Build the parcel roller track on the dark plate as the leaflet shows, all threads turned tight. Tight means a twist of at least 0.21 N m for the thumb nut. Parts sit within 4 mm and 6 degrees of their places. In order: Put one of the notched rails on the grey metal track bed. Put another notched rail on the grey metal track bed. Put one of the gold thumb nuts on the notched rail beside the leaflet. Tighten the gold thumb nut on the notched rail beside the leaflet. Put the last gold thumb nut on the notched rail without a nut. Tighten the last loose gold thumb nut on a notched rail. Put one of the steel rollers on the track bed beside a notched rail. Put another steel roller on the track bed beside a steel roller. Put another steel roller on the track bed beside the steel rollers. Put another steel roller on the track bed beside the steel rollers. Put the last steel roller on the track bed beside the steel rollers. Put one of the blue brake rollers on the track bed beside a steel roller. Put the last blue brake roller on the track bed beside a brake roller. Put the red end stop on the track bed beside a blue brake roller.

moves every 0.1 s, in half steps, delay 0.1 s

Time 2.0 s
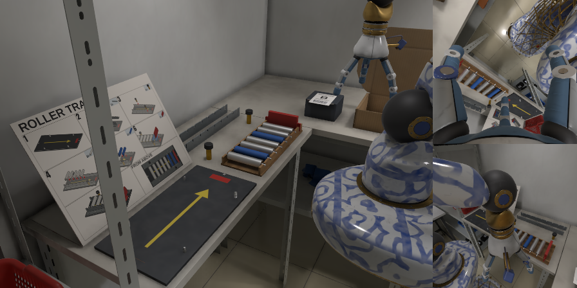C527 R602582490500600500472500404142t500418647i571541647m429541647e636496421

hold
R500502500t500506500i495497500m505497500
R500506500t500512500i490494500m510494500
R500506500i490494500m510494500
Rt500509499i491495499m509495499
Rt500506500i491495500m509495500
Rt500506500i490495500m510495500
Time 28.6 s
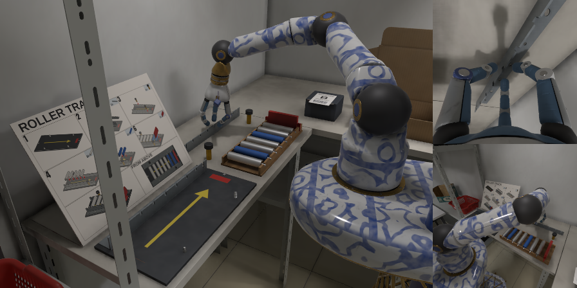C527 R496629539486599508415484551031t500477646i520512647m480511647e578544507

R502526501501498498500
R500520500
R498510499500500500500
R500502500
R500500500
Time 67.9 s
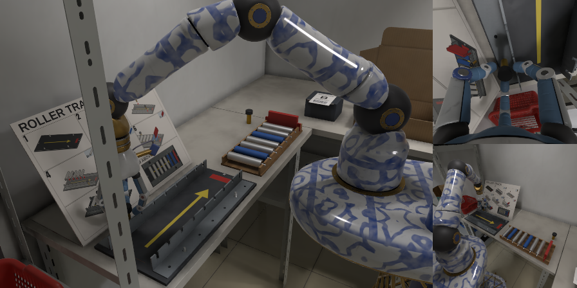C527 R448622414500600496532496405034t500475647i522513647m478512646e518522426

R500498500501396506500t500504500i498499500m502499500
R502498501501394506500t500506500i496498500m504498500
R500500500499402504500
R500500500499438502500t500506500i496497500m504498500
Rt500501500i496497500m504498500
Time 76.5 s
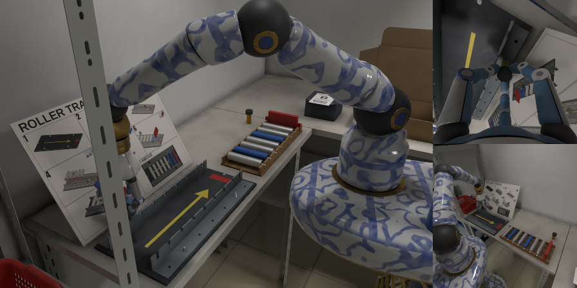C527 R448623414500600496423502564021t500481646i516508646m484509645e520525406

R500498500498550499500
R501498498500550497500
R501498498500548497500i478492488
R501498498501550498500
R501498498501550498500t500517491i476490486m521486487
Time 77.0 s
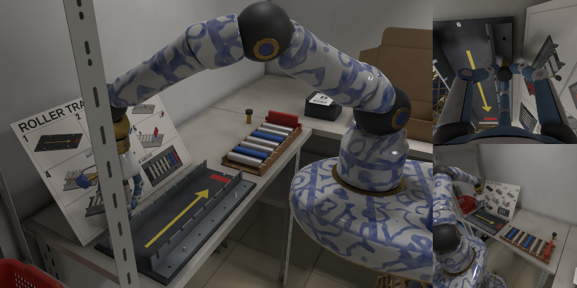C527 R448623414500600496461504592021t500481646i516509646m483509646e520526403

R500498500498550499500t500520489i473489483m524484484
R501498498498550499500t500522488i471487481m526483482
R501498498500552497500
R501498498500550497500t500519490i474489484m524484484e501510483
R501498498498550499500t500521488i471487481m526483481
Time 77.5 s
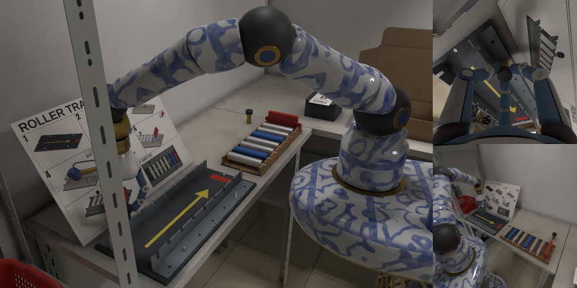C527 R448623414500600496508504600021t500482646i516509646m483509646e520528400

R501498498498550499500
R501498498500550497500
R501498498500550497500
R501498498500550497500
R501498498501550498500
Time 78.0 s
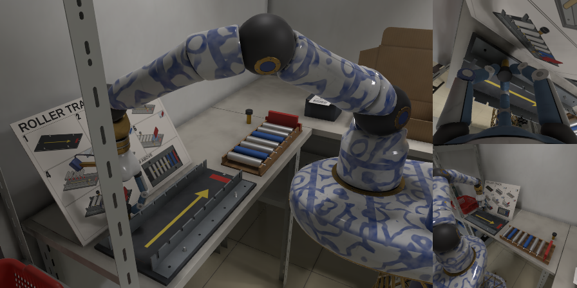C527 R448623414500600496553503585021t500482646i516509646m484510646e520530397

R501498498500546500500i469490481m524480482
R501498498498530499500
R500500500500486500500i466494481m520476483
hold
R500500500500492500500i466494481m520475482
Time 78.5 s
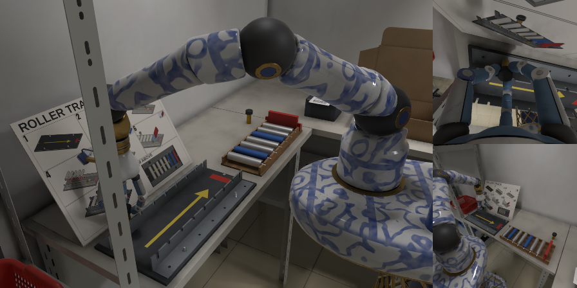C527 R448623414500600497572502569021t500482645i518506646m486513645e520531395

hold
hold
R501500498500512500500i467494481m521474481
R501500498500522500500
R501500498498526499500i466496481
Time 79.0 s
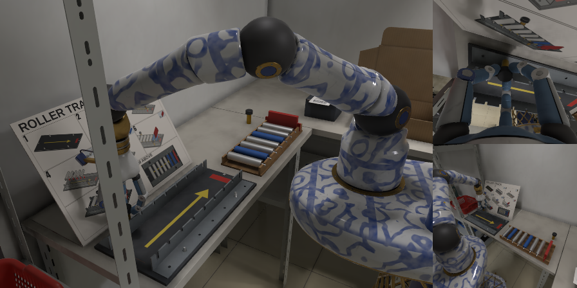C527 R448623414500600497573502568021t500482645i517506646m485513646e520531395

R501500498498526499500
Rt501520489i466497481m519471481
R501500498500506500500
Rt501520489i466499481m518469480
hold
Rt501515492i473497486m517476485
R501500498500494500500t500505498i491499497m506493497
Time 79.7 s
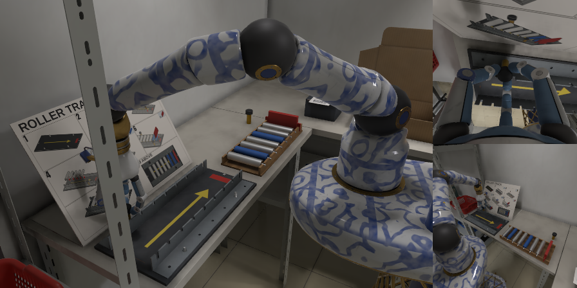C527 R448623414500600497581502558021t500482645i517506646m486514646e520532395

R501500498500486500500t500499500i501500500m499500500
R501500498500484500500t500499500i501501500m499501500
R501500498500486500500t500498500i501501500m498500500
R501500498500492500500t500498500i501501500m498500500
R502500501t500494500i505504500m494501500
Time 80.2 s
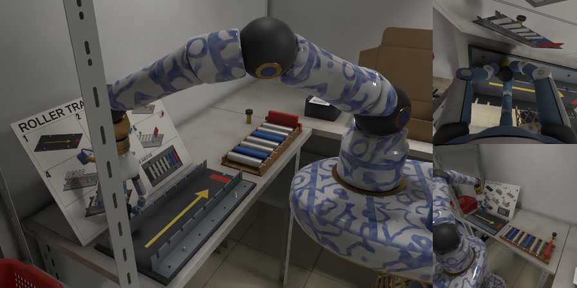C527 R448623414500600497574502567026t500480646i520507647m485515646e520531395

Rt500494500i505507499m493501500
Rt500495501i504507500m494500501
Rt500497501i501504500m496499501
hold
R500498500m498499500
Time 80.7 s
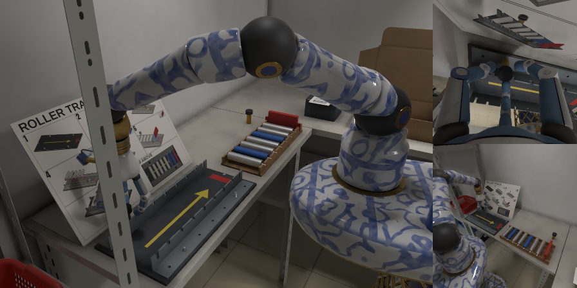C527 R448623414500600497574502568039t500473646i525514646m477515647e520531395

R500486500
R500474503500498500500
R508460516500494500500
R517452534500488500500
R531464557500480500500
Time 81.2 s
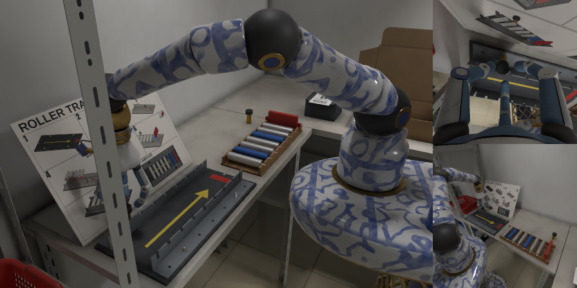C527 R449617416500600497571502570040t500473647i524513646m476514647e522528396

R542484579500472500500
R548494591501468498500e513466533
R552496596501466498500e512470537
R550498595501466498500e510472543
R552500596502464501500e510472546
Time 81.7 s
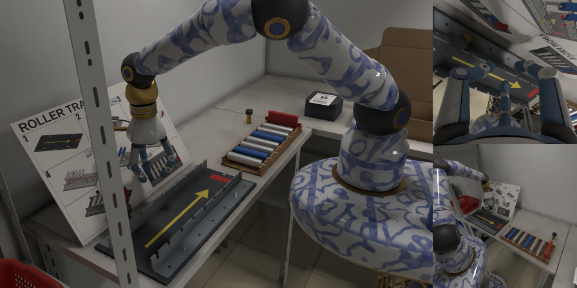C527 R461613438501600497549502587040t500473647i524514646m476514647e526518405

R550500595502466501500
R550500595501466498500
R550500595501466498500
R552498596501464498500
R554498596503464500500
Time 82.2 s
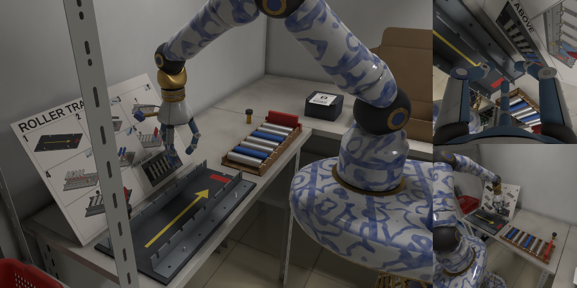C527 R475613464501600498518502598040t500473647i524514646m476514647e529511419

R551500593502466501500
R552500596500466500500
R552500596501466498500
R553500595501466498500
R553500595500466500500
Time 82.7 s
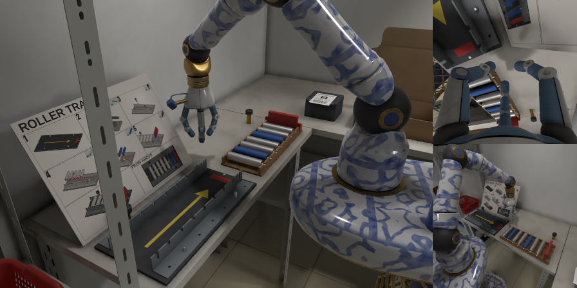C527 R490613490501600499486501599040t500473647i524514646m476514647e531508435

R550500595502466501500e508508555
R550500595502466501500e506510553
R551500593501464498500
R553500595500464500500
R551500593502466501500
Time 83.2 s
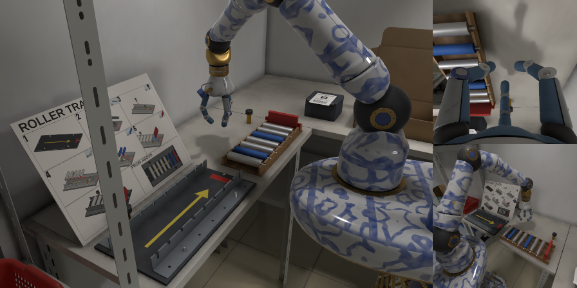C527 R504613516501600499454501589040t500473647i524514646m476514647e534510452

R553498595502466501500
R551500593502466501500
R551502594502466501500
R551500593500466500500
R550500592500466500500
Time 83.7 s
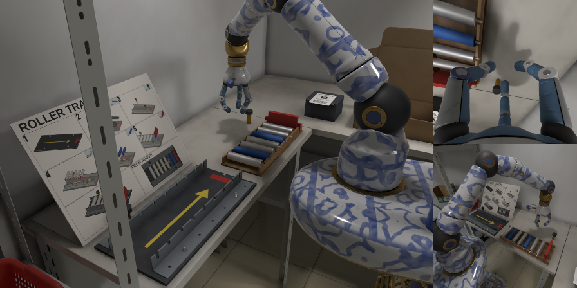C527 R518613542500600499428501570040t500473647i524514646m476514647e539516470

R546506584502470501500
R540510572502474501500
R527516547502482501500
R511522521502492501500
R503514505
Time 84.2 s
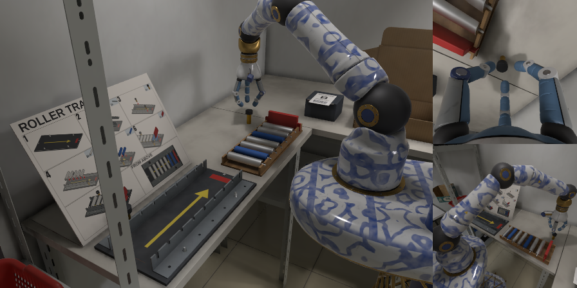C527 R528616560500600499414500551040t500473647i524514646m476514647e546526486

hold
hold
hold
hold
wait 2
R505508504
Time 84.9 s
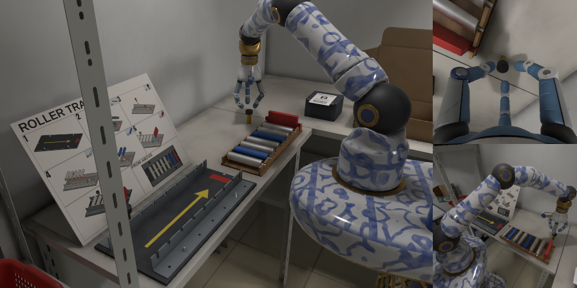C527 R528617560500600500414500551040t500473647i524514646m476514647e546527487

R508518506
R509526505
R506528502
R502526501
R500520500
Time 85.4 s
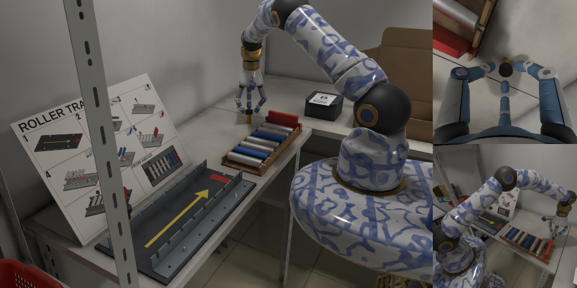C527 R530623561500600500414500551040t500473647i524514646m476514647e546529488

R501512498
hold
hold
Rt500503500i498499500m502498500
Rt500505500i496498500m504497500
Rt500505500i496498500m504497500
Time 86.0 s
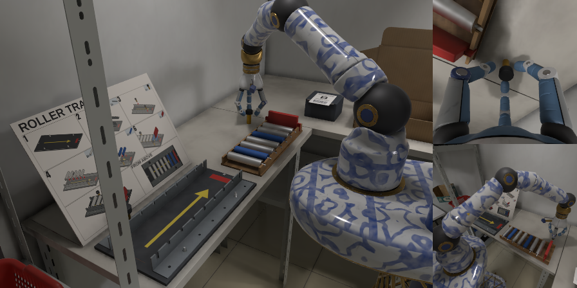C527 R530625561500600500414500551038t500474647i524513646m476514647e546530489

Rt500505500i496498500m505498500
Rt500505500i496498500m505498500
Rt500505500i496498500m505498500
Rt500505500i496498500m505497500
Rt500505500i500501500m500499500
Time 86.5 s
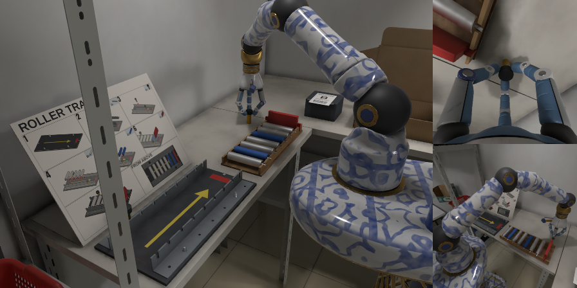C527 R530625561500600500414500551025t500481647i519511647m482511647e546530489

Rt500504498i494497497m507496497
Rt500509495i487493493m513492493
Rt500512493i482489490m519489489
Ri483490491m518490490
hold
Rm517491491
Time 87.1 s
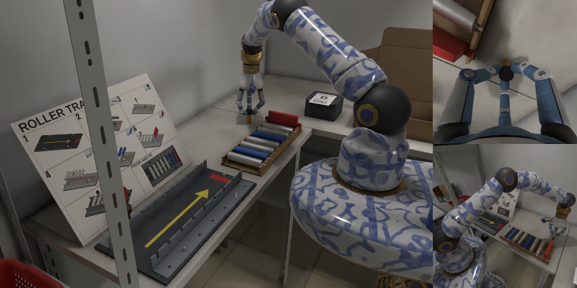C527 R530625561500600500414500551022t500484646i518510646m483510646e546530489

hold
R500496500
R500486500
R500472500e495492491
R500450500501498498500e498482486
R498430496501496498500e506470482
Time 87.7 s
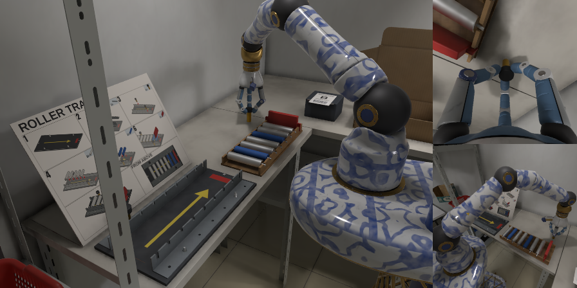C527 R530622561500600500414500551022t500484646i518510646m483510646e546529488

R498424483500490500500e510460475
R494432465500478500500
R491456437498460499500t500511495i483492492
R487478413498446499500
R484492401498438499500
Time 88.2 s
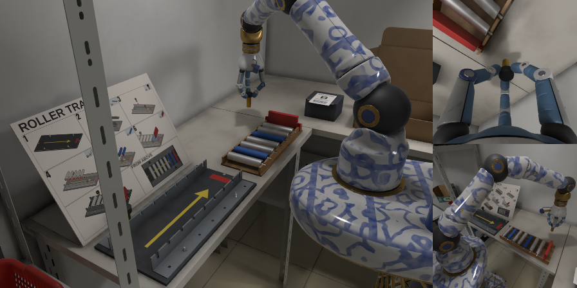C527 R529606553500600501406500535022t500484646i518510646m483510646e548517479

R483496395498436499500
R484498394498434499500
R484500394498434499500
R484500394498434499500
R483498392497434500500
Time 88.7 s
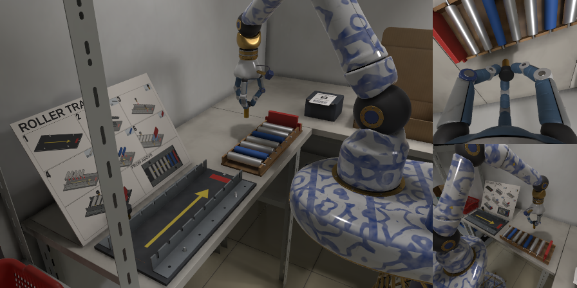C527 R524605525500600501403501475022t500484646i518510646m483510646e554502462

R484498394497434500500m518492491
R483500395498434499500
R483500395498434499500
R483500395498434499500
R484498394498434499500
